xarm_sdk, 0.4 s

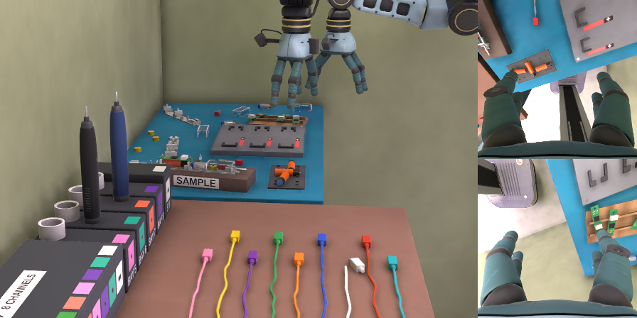R 423 -192 114, 0 0 -100, 100 0 0, 112, tips 19 -66 131, 19 66 131, -19 66 131, -19 -66 131. L 402 128 154, 0 0 -100, 0 -100 0, 112, tips 19 66 131, 19 -66 131, -19 -66 131, -19 66 131. Base. Camera -220 1648 526, 42 -86 -30, -90 -44 0
right.set_servo_cartesian([422.9, -191.7, 113.6, 179.9, 0.2, 90.0])
right.set_gripper_position(850)
right.move_thumb(18.6, -66.0, 131.1)
right.move_index(18.6, 65.8, 131.2)
right.move_middle(-18.6, 65.9, 131.1)
right.move_ring(-18.6, -65.9, 131.1)
left.set_servo_cartesian([402.1, 128.0, 153.8, -180.0, 0.1, 0.1])
left.set_gripper_position(850)
left.move_thumb(18.6, 66.1, 131.0)
left.move_index(18.6, -66.1, 131.0)
left.move_middle(-18.6, -66.1, 131.0)
left.move_ring(-18.6, 66.1, 131.0)
base.move(0.0, 0.0, 0.0)

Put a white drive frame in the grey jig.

right.set_servo_cartesian([422.5, -191.3, 114.1, 179.9, 0.2, 90.0])
right.move_thumb(18.6, -65.8, 131.2)
right.move_index(18.6, 65.7, 131.2)
right.move_middle(-18.6, 65.7, 131.2)
right.move_ring(-18.6, -65.7, 131.2)
left.set_servo_cartesian([401.5, 128.3, 154.1, -180.0, 0.1, 0.1])
base.move(38.9, -14.9, 3.2)
